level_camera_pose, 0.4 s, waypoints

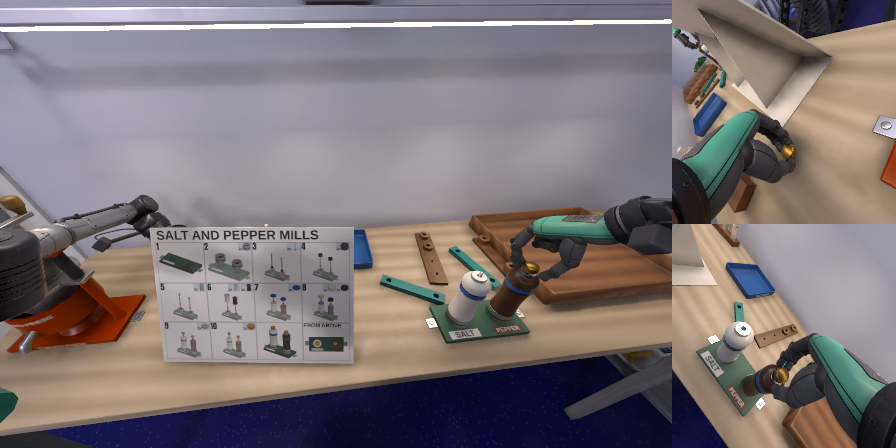R 375 334 296, 2 100 -1, -48 2 88, 27, tips 15 26 125, 24 68 125, 7 68 126, -10 40 59, -21 39 54. L -411 496 409, 0 100 0, -90 0 43, 16, tips 15 -30 124, 23 -62 125, 6 -59 125, -10 -43 56, -22 -42 51. Base. Camera 511, -1 60 80, 100 2 0
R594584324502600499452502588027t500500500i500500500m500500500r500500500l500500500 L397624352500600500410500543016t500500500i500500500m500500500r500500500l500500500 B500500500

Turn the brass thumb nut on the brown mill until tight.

R594584324501600499402502521027t500499500r500500504l500500504 L397624352500600500410500543001t501490497i499507498m500504498
